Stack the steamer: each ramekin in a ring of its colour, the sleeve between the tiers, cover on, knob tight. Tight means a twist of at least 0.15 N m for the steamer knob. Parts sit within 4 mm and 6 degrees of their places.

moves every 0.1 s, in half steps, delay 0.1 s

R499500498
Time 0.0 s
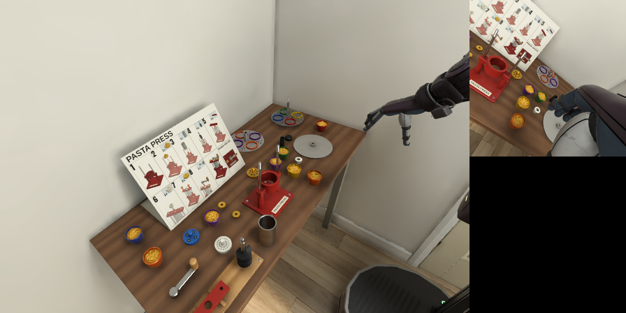C541 R594600383500600500433500574081t513490603i518589604m503590605r489590602l476588586e665538402

hold
Ri501500500r500491501l500498501
Rm501500500r500464495l502480506
Ri502500500m502500500r502446473l505455497
Rr502456456l506448473
Rl503467461
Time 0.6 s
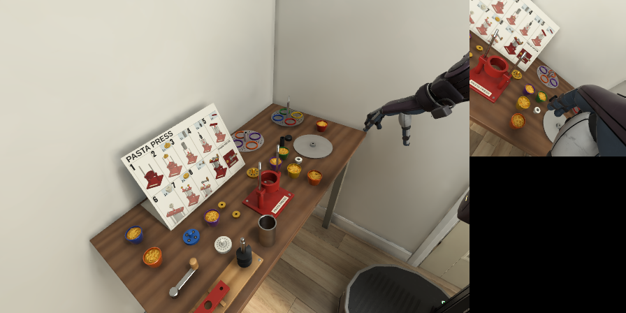C541 R594600383500600500433500574081t513490603i519589604m505590605r490543588l479554589e665538402

Rl502489470
Rl500500486
Rr500501496l501500495
Rl500501497 B501502501
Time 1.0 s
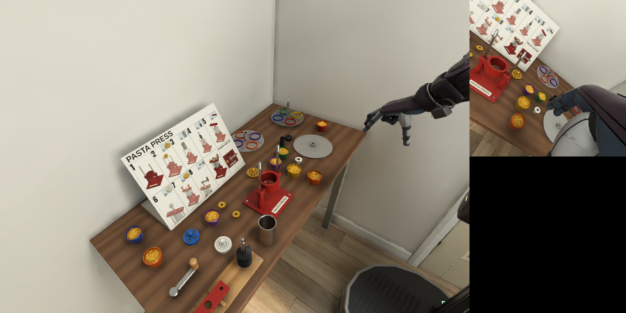C541 R594600383500600500433500574081t513489603i520589604m505590605r491533559l482532552e665538402

Rr500501497l500500499 B505507504
Rl500500499 B510515509
B515522513
B520529517
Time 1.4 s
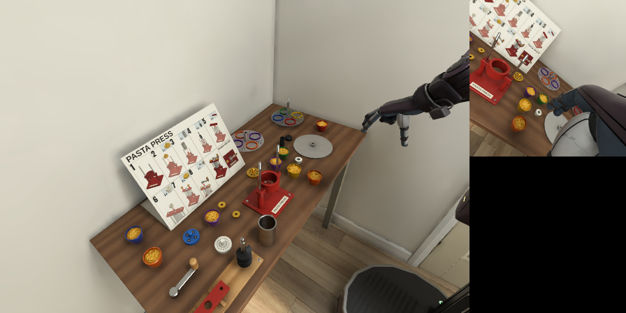C541 R588600381499600500431500573081t513489603i520589604m505590605r491534556l482532550e656537400

B524535520
B528541523
B530546526
B533550529
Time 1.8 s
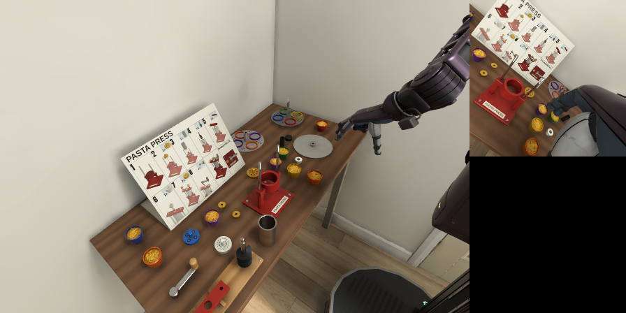C541 R566600373500600500427500568081t513489603i520589604m505590605r491534556l482532550e631538396

B535554531
B536556532
B537557533
B538557533
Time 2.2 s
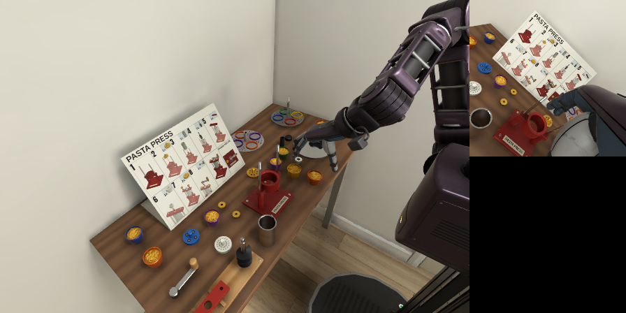C541 R534600357500600500421500561081t513489603i520589604m505590605r491534556l482532550e596538387

B538557533
B537556532
B535553530
B533550528
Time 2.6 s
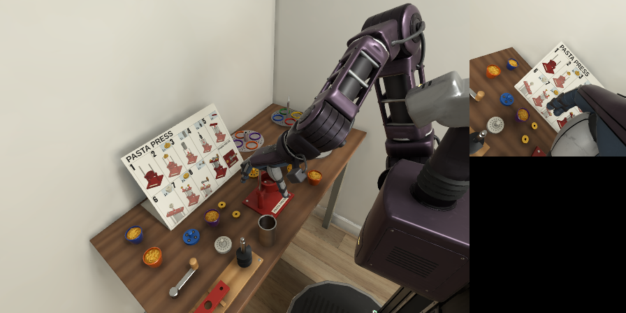C541 R503600339500600500415500553081t513489603i520589604m505590605r491534556l482532550e563538375

B531547527
B527540524
B523535521
B519529517
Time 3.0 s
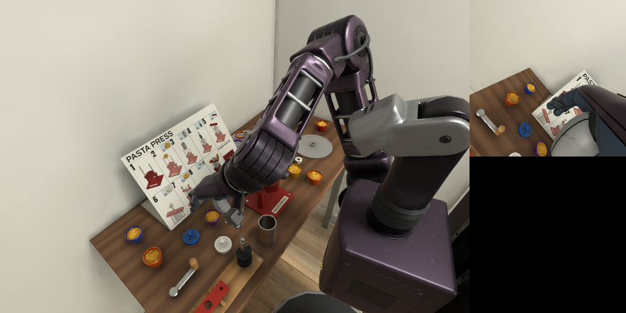C541 R478600320500600500411500545081t513489603i520589604m505590605r491534556l482532550e538538363

B515523513
B511515509
B506508504
hold
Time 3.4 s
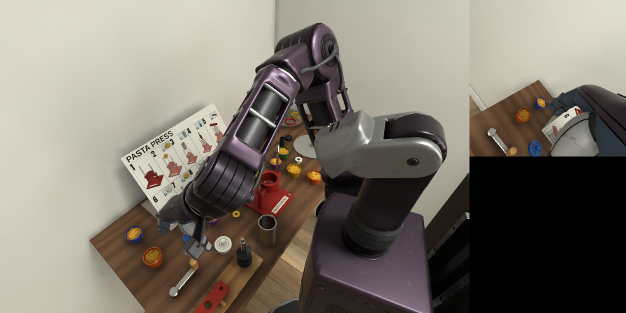C541 R470600313500600500409500543081t513489603i520589604m505590605r491534556l482532550e528537358

hold
hold
hold
hold
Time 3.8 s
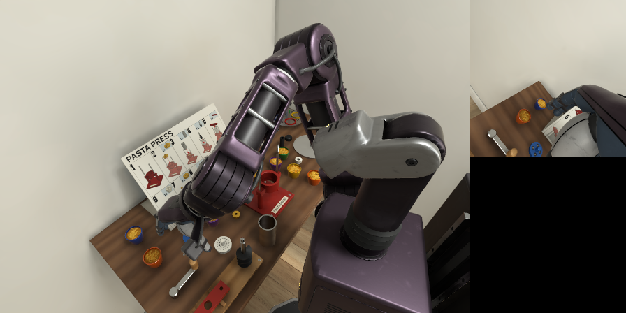C541 R470600314500600500410500543081t513489603i520589604m505590605r491534556l482532550e529538358

hold
R499502496496502498500
R502508489488506494500
R502516479477512490500e488506504
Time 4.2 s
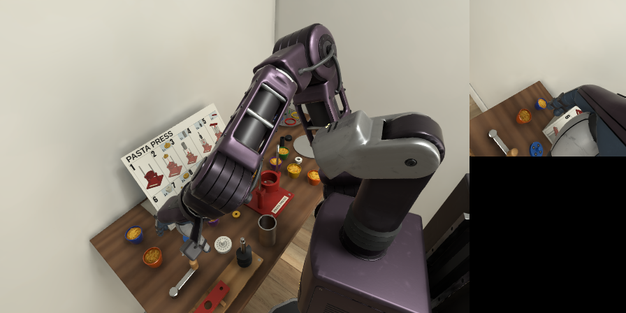C541 R470601312502600496410504544081t513489603i520589604m505590605r491534556l482532550e528538359

R499524468464518485500e483510508
R498526457450526477500e474516512
R496524445438536471500e468520517
R492518436429546466500e462526519
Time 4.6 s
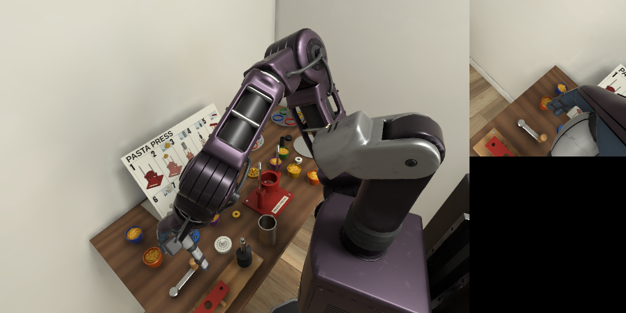C541 R471605304512593466420530553081t513489603i520589604m505590605r491534556l482532550e522541360

R483508430423556461500e457532522
R469498428415566454500e452538523
R449486433412576446500e452544523
R428478444407588437500e450550523
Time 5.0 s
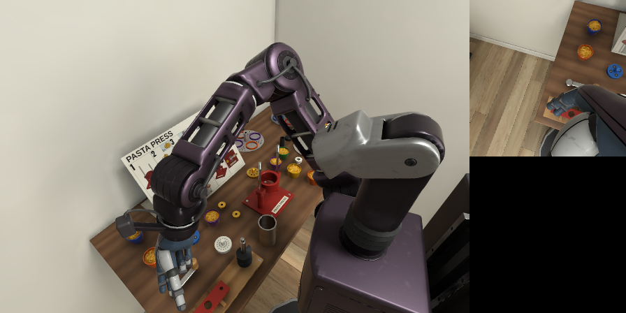C541 R466605287508552415463581546081t513489603i520589604m505590605r491534556l482532550e512549365

R405476464406596428500e449556526
R381482492408604421500e451562524
R361494522410608417500e454566522
R347512555409614416500e457568522
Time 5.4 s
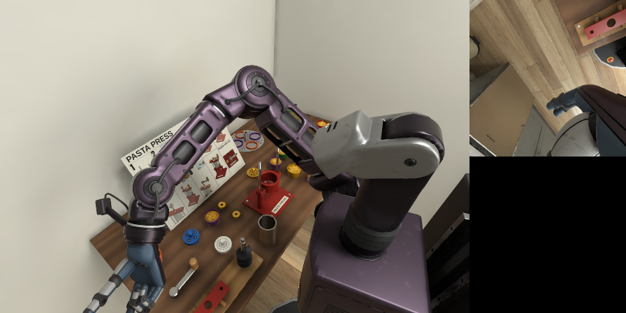C541 R441599282450499413529594482081t513489603i520589604m505590605r491534556l482532550e501562369

R343534591413616418500e463566520
R348560624415620417500
R371584645420618420500
R398602654425618427500
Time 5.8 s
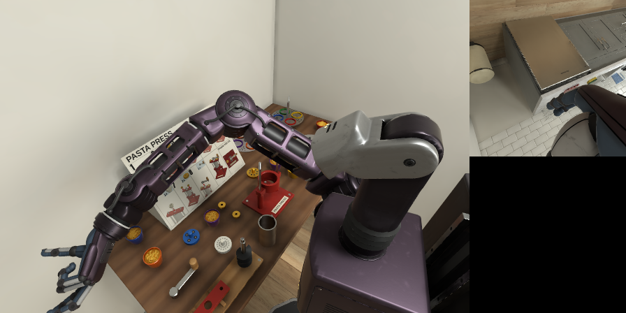C541 R403612310402520493512526404081t513489603i520589604m505590605r491534556l482532550e494576372

R427612655428614431500e478566511
R457612645434604439500e481566512
R480612633441598445500e487562510
R500604610448588451500e487554502
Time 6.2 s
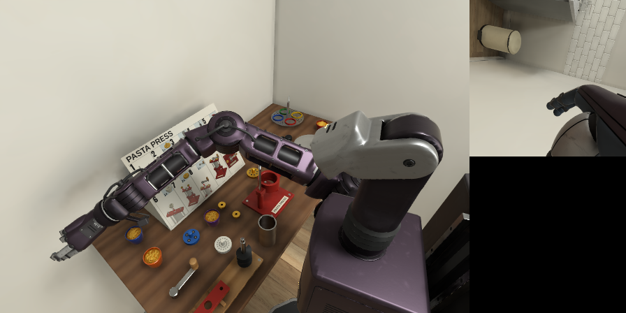C541 R392635341433565535447492415081t513489603i520589604m505590605r491534556l482532550e490590374

R515594589453578458500e491546502
R523582568461566464500e493540500
R526566548468552471500e493534500
R522550533475540476500e497526500
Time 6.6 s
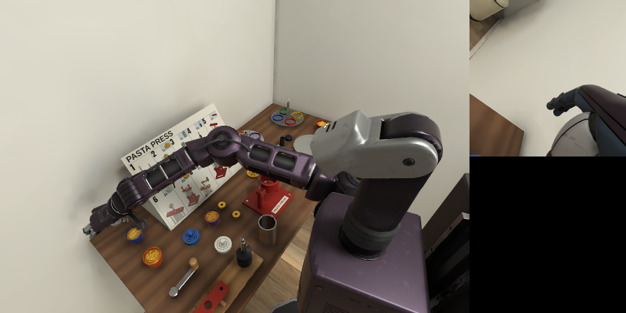C541 R397656359478592533409493459081t513489603i520589604m505590605r491534556l482532550e488599375

R518534521484530482500
R513520510493516490500
R507508502498506497500
hold
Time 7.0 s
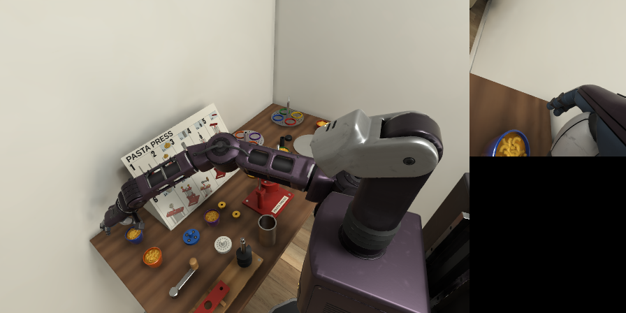C541 R401663363494597525403500478081t513489603i520589604m505590605r491534556l482532550e488601375

R500498497500500500500
hold
Rt500504501i500495501m500495500
R505510504t500505501i500492501
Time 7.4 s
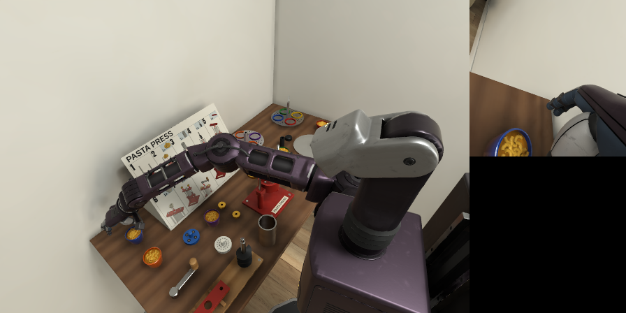C541 R401663363494597525403500478081t513489603i520589604m505589605r491534556l482532550e488602375

R509524508t500504501m500495500
R509542508t500506500i500496500m500495500e504536512
R506556505t500510500i500493500m500491500e500542503
R504552502t500512500i500488500m500488500e498536497
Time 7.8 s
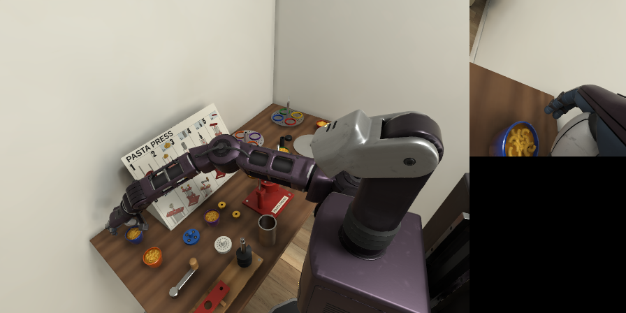C541 R402672365495597525403500478069t513499605i520579605m505581605r491534556l482532550e488608376

R502536499t500512500i500488500m500488500
R502520496t500512500i500489500m500488500
Rt500501500m500488500
Rt500498500i501500500m500495500
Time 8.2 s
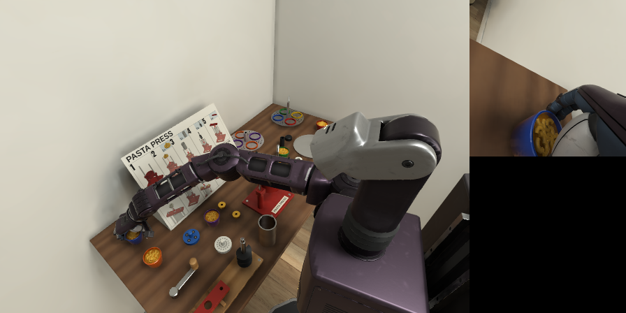C541 R402677365494597525403500478046t512508605i520568606m505566606r491534556l482532550e488611376

Rt500503500i500499500m500500499
Rt501513499i500497499m500499499r500500498l500501499
Rt501521498i499492499m500495499l501500498
Rt501520498i499491499m500492499r500500497l501500498
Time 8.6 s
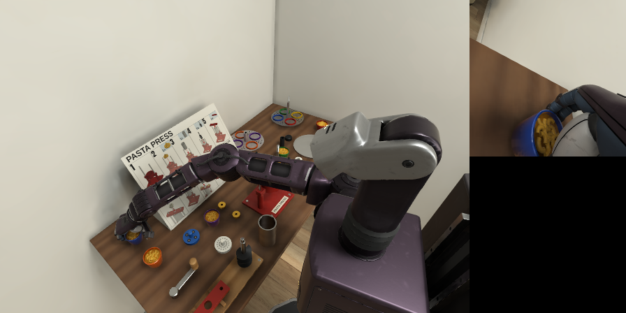C541 R402677365494597525403500478044t512510604i520568605m505566605r491534554l482533549e488611376

Rt501519497i499488499m500490498l501500498
Rr500500498l501500498
R500496497r500500498
Rr500500498l500500498
hold
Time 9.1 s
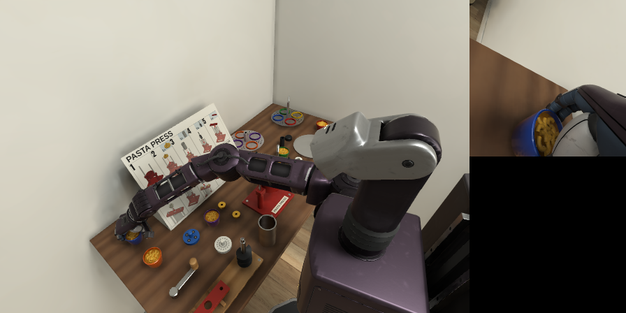C541 R402677365494597525403500478043t512510604i521567606m505566605r492534551l482533545e488611376

Rr500500498l500500498
hold
R503488498
R503468498r500501498l500501499
R503442498
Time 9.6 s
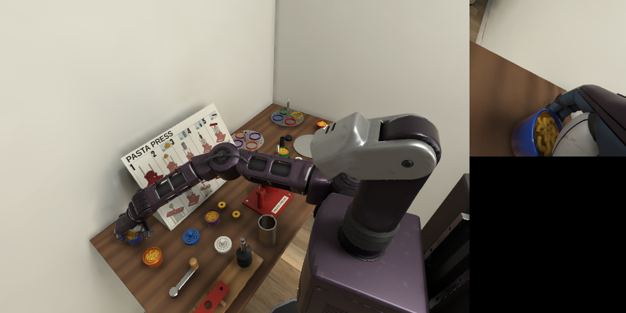C541 R403672365494597525403500478043t512510604i521567606m505566605r492534549l482533544e489609377

R502414496
R505400494e506438508
R507398490e509436506
R514410492500502500500e514444509
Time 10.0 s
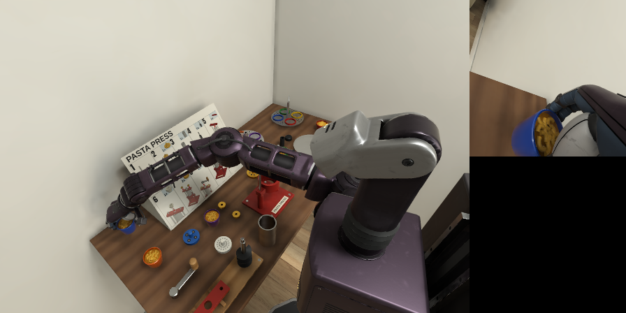C541 R403654364494597525403500478043t512510604i521567606m505566605r492534548l482534543e491597379

R526426501500506500500
R545440516500510500500
R566450535500518500500
R582458549500522500500
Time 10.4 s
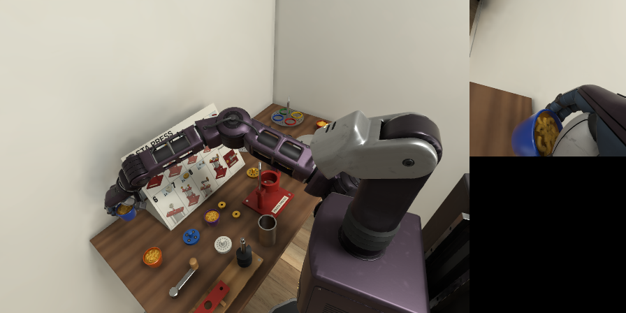C541 R415639369496597526401499488043t512510604i521567606m505566605r492534548l482534543e498585386

R587464555500524500500e568452554
R586470558500526497500e570458547
R586472558500526497500e572468546
R585476559499526498500e574478545
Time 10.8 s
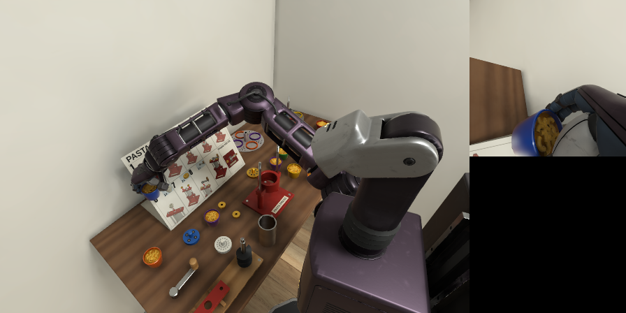C541 R431634380501597526400500504043t512510604i521567606m505566605r492534548l482534543e514577398

R584478565500526500500e576484541
R582484569502528499500e573492537
R576492571500530497500e568500534
R562500566500528497500e555504526
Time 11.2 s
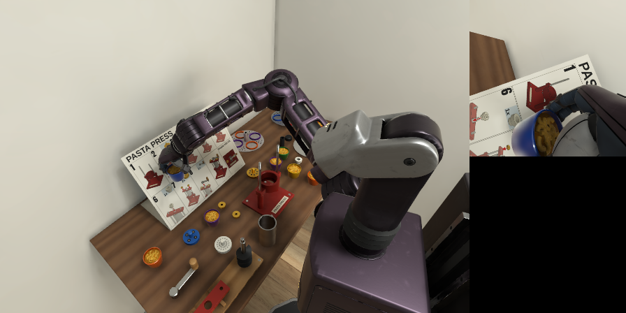C541 R451630397507597525404500527043t512510604i521567606m505566605r492534548l482534543e530575406

R544504552502524499500
R526504531500516500500
R510502513
hold
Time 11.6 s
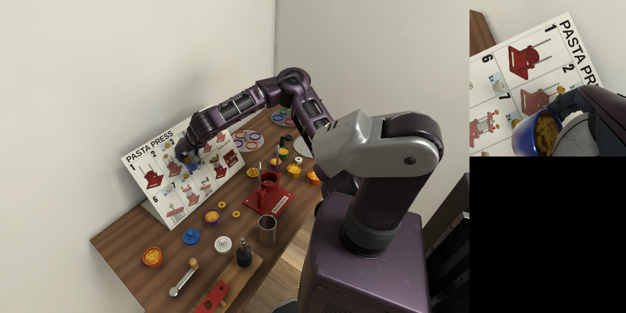C541 R455631404509597524407500536043t512510604i521567606m505566605r492534548l482534543e536576409

R500498497502500499500t503519497i498489498r500501499l500501499
hold
hold
B500498499
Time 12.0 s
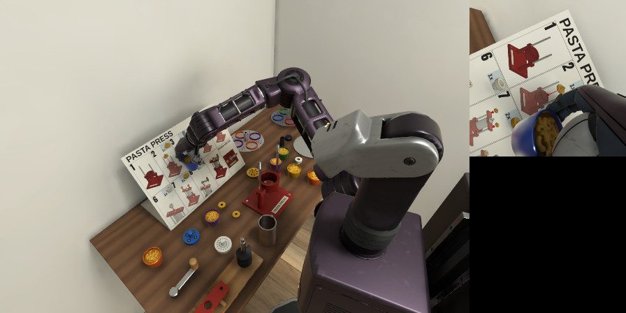C541 R455631404509597524407500536043t514510604i520567605m505565605r492535547l482535543e535576409

B500492496
B500483492
Rt500519497r500501500 B500474488
B500465484
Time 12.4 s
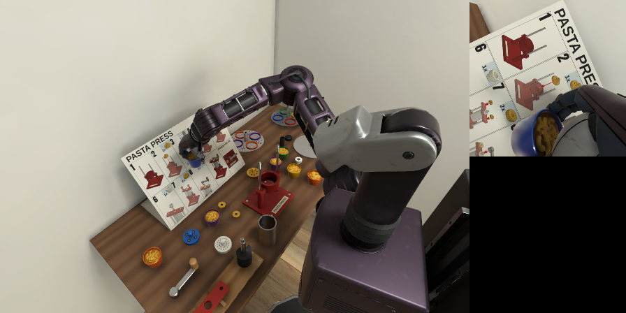C541 R462631414510596524408500539043t513510604i520567605m505565605r492536547l482535543e541576416

B500458481
B500451478
B500446475
B500443474
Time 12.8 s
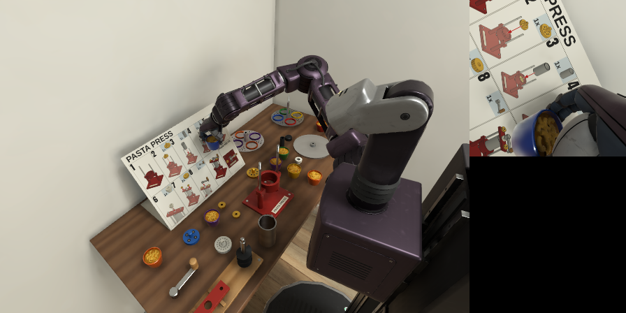C541 R480631441512597523411500545043t513510604i520567605m505566605r492536547l482535543e558576435

B500441473
B500440472
B499441473
B499443474
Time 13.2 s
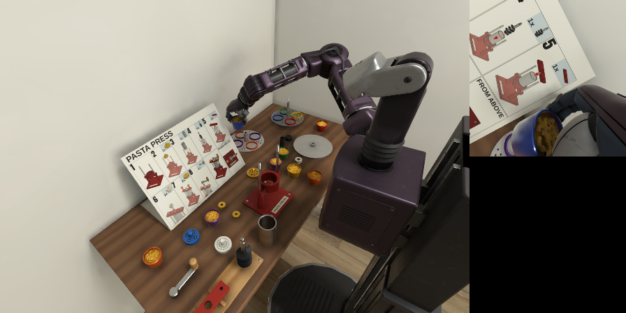C541 R501631467514597522414500552043t513510604i520567605m505566605r492536547l482535543e581576458

B500448476
B500452477
B500458480
B500466484
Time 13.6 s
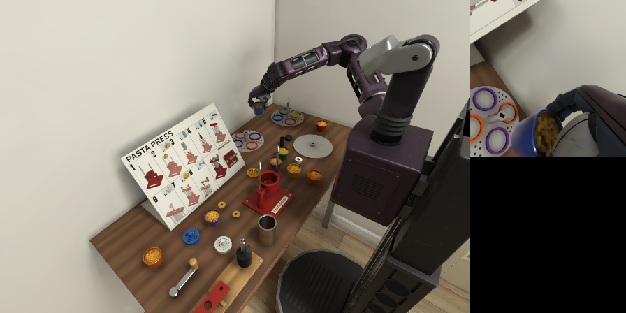C541 R522631489515597521418500558043t513510604i520567605m505566605r492536547l482535543e601576475

B500475488
B500483492
B501492497
hold
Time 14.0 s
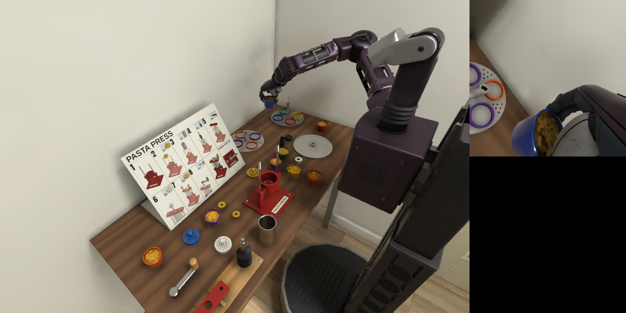C541 R531631497515597521420500560043t513510604i520567605m505566605r492536547l482535543e609576481

hold
hold
Rt500519497
hold
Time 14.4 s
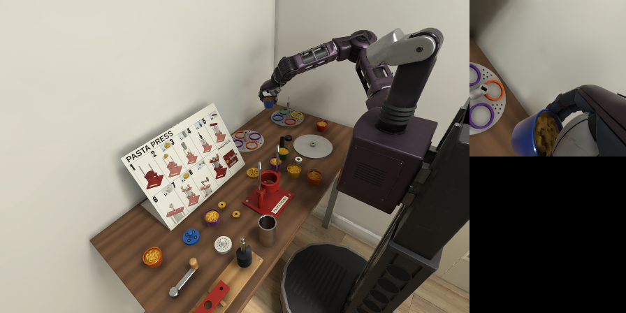C541 R530631497515597521420500560043t512510604i520567605m505566605r492536547l482535543e609576481

hold
hold
R513502510500506500500
R528510527500514500500
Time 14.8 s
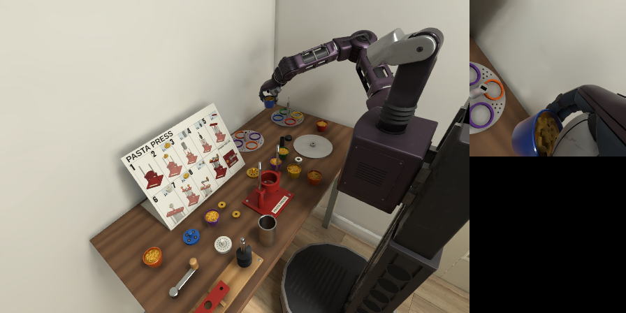C541 R531632498516597521421500561043t512510604i520567605m505566605r492536547l482535543e610576482

R538522544500524500500
R542532559500530500500
R536546568500532500500
R525554574502534499500
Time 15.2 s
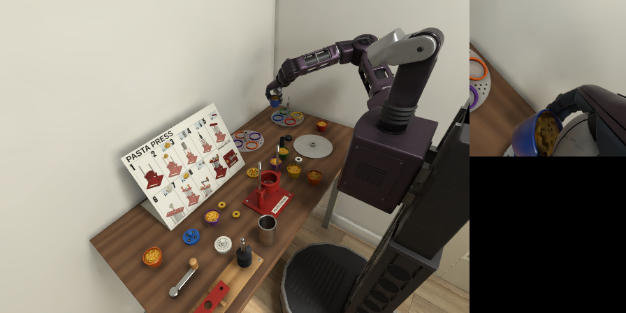C541 R540639511520597516435500576043t512510604i520567605m505566605r492536547l482535543e613581484

R517560572502534499500
R511564572502532499500
R511564572501530502500
R512562569501530502500e467552510
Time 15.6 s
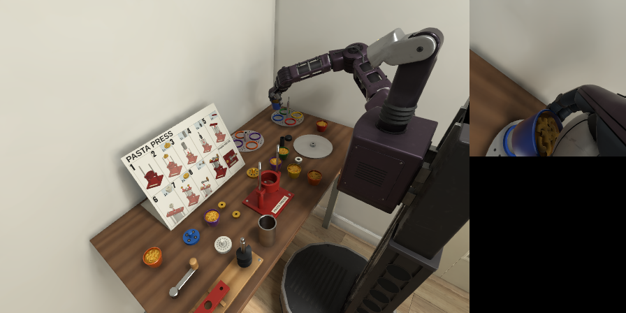C541 R543655529524597510458501591043t512510604i520567605m505566605r492536547l482535543e607590486

R512554559503526500500e473556508
R512548546503520500500
R509540526501512502500
R509536508
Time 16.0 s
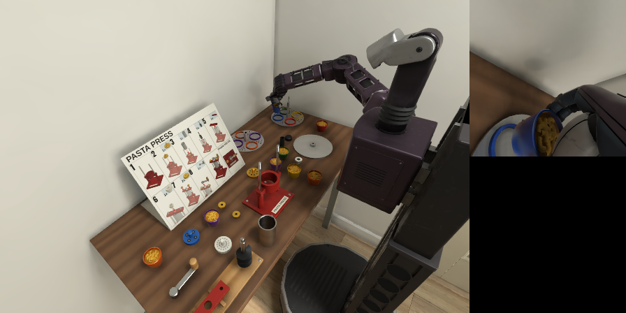C541 R546665538525597507471500596043t512510604i520567605m505566605r492536547l482535543e602599487

R509536498
R508534497502500499500
R502520496
R499506496
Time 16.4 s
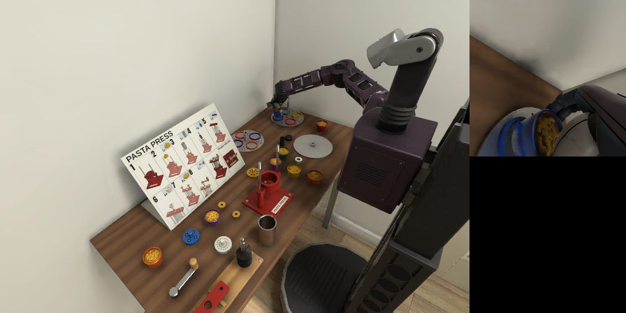C541 R547672538525596508471500596043t512510604i520567605m505566605r492536547l482535543e601603487

hold
hold
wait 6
R502498499
R502502499
